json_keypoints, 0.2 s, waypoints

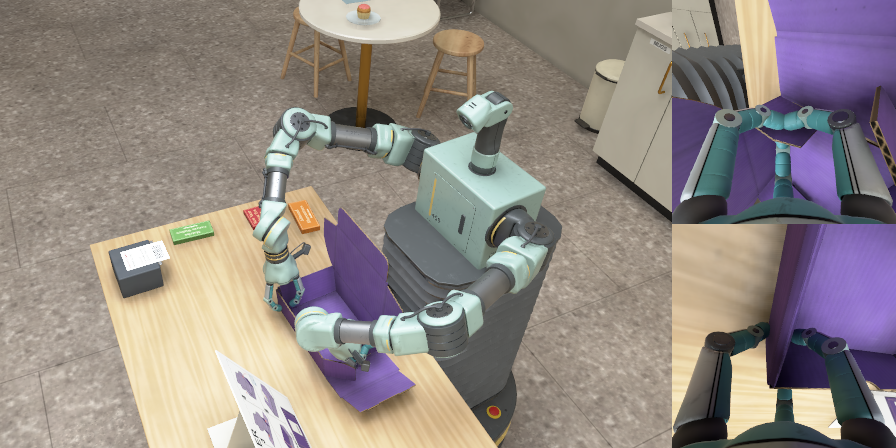R 518 -107 836, -9 14 -99, 30 95 10, 32, tips 0 -26 148, 11 11 148, -26 16 147. L 421 129 844, -68 -3 -73, 62 52 -59, 0, tips 0 6 131, 5 -2 131, -10 -7 132. Base. Camera 1046 907 2127, -41 -62 -67, -85 52 4
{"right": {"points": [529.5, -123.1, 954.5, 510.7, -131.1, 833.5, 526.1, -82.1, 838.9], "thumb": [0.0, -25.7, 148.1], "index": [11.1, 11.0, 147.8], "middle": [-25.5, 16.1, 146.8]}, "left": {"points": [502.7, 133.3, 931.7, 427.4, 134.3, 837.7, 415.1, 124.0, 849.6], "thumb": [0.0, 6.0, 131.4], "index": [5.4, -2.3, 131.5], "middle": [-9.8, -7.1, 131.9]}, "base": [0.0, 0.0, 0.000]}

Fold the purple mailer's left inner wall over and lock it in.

{"right": {"points": [529.8, -124.4, 948.7, 514.1, -126.9, 828.4, 524.3, -93.2, 831.6], "thumb": [0.0, -19.7, 146.1], "index": [8.1, -1.0, 143.8], "middle": [-21.5, 12.1, 145.8]}, "left": {"points": [502.7, 133.9, 925.4, 431.6, 139.1, 827.4, 410.5, 121.2, 847.8], "thumb": [0.0, -10.3, 116.0], "index": [-17.4, 9.8, 106.9], "middle": [12.2, 10.9, 107.9]}, "base": [0.1, 0.2, 0.000]}
